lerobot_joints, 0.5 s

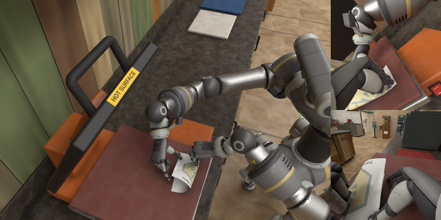R joints 123 17 -57 50 104 -74 1, 844 -7 109, -39 48 -79, 77 64 1, 56, tips 14 -9 103, 13 81 105, 5 37 62, -8 34 56, -18 33 50. L joints 128 31 -70 102 68 -70 31, 750 -11 114, 10 -9 -99, -76 64 -13, 0, tips 11 -38 104, 19 -39 104, 3 -42 105, -11 -38 102, -23 -40 92. Torso joints 80. Camera 1052 384 892, -27 -61 -74, -92 40 1
{"right_j1.pos": 123.4, "right_j2.pos": 17.2, "right_j3.pos": -57.1, "right_j4.pos": 50.1, "right_j5.pos": 103.6, "right_j6.pos": -74.2, "right_j7.pos": 0.7, "right_grip.pos": 69, "right_thumb_x.pos": 13.6, "right_thumb_y.pos": -9.3, "right_thumb_z.pos": 102.6, "right_index_x.pos": 13.0, "right_index_y.pos": 81.5, "right_index_z.pos": 105.3, "right_middle_x.pos": 5.2, "right_middle_y.pos": 36.9, "right_middle_z.pos": 62.5, "right_ring_x.pos": -8.4, "right_ring_y.pos": 33.5, "right_ring_z.pos": 55.8, "right_little_x.pos": -18.3, "right_little_y.pos": 32.7, "right_little_z.pos": 50.2, "left_j1.pos": 127.7, "left_j2.pos": 30.7, "left_j3.pos": -70.0, "left_j4.pos": 101.8, "left_j5.pos": 68.4, "left_j6.pos": -69.6, "left_j7.pos": 31.2, "left_grip.pos": 0, "left_thumb_x.pos": 11.0, "left_thumb_y.pos": -37.7, "left_thumb_z.pos": 103.8, "left_index_x.pos": 19.2, "left_index_y.pos": -38.6, "left_index_z.pos": 104.3, "left_middle_x.pos": 3.1, "left_middle_y.pos": -41.5, "left_middle_z.pos": 104.9, "left_ring_x.pos": -10.5, "left_ring_y.pos": -38.3, "left_ring_z.pos": 102.1, "left_little_x.pos": -22.8, "left_little_y.pos": -40.0, "left_little_z.pos": 91.6, "t1.pos": 80.3}

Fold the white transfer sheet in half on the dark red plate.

{"right_j1.pos": 123.4, "right_j2.pos": 17.1, "right_j3.pos": -57.2, "right_j4.pos": 50.0, "right_j5.pos": 103.5, "right_j6.pos": -74.2, "right_j7.pos": 0.7, "right_grip.pos": 65, "right_thumb_x.pos": 10.9, "right_thumb_y.pos": -6.5, "right_thumb_z.pos": 102.3, "right_index_x.pos": 12.0, "right_index_y.pos": 80.7, "right_index_z.pos": 105.2, "right_middle_x.pos": 5.2, "right_middle_y.pos": 36.8, "right_middle_z.pos": 62.4, "right_ring_x.pos": -8.5, "right_ring_y.pos": 33.4, "right_ring_z.pos": 56.0, "right_little_x.pos": -18.2, "right_little_y.pos": 32.7, "right_little_z.pos": 50.1, "left_j1.pos": 131.0, "left_j2.pos": 32.1, "left_j3.pos": -69.1, "left_j4.pos": 97.5, "left_j5.pos": 70.4, "left_j6.pos": -71.5, "left_j7.pos": 30.2, "left_grip.pos": 0, "left_thumb_x.pos": 13.5, "left_thumb_y.pos": -47.8, "left_thumb_z.pos": 99.9, "left_index_x.pos": 17.0, "left_index_y.pos": -31.7, "left_index_z.pos": 101.7, "left_middle_x.pos": 3.5, "left_middle_y.pos": -38.6, "left_middle_z.pos": 103.4, "left_ring_x.pos": -10.5, "left_ring_y.pos": -38.2, "left_ring_z.pos": 102.1, "left_little_x.pos": -22.8, "left_little_y.pos": -39.9, "left_little_z.pos": 91.6, "t1.pos": 79.7}
